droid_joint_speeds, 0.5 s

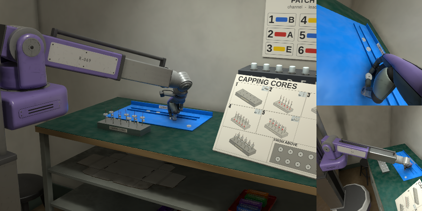R joints 15 73 222 38 -61 -78, 764 -85 802, 0 0 -100, 67 74 0, 3, tips 18 31 104, 19 63 104, 6 35 84, -9 30 76, -18 31 67. Torso joints 703. Base. Camera -695 -1067 1341, 78 57 -26, 59 -81 0

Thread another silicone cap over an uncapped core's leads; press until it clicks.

[0.00, 0.01, -0.003, 0.00, 0.00, 0.00, 1.00, -0.001, 0.007, -0.002, 0.000, -0.007, -0.002, 0.000, -0.004, -0.012, 0.000, -0.003, -0.012, 0.002, -0.001, -0.011, 0.000, 0.000, 0.000, 0.000]
